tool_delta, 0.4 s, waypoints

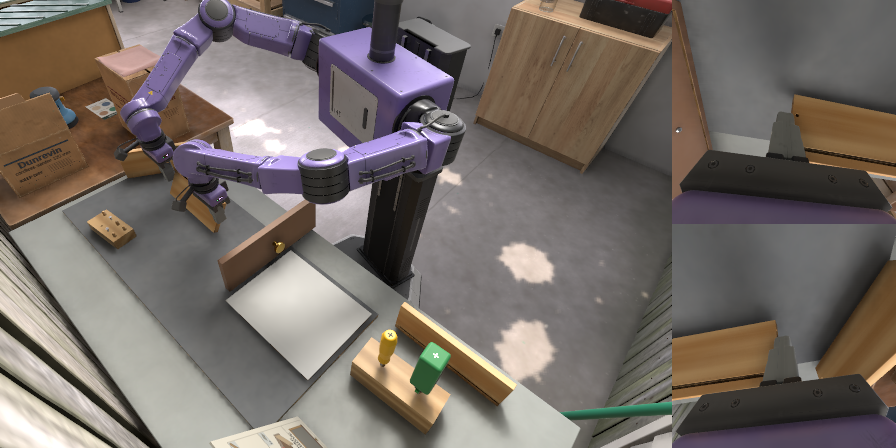R -459 785 894, 5 100 8, -73 -2 68, 0. L -283 787 734, 8 99 6, -74 2 67, 0. Base. Camera 1624, 3 74 67, 100 -4 0

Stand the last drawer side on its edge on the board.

R467503502501460499500 L466512502498460501504 B500500500
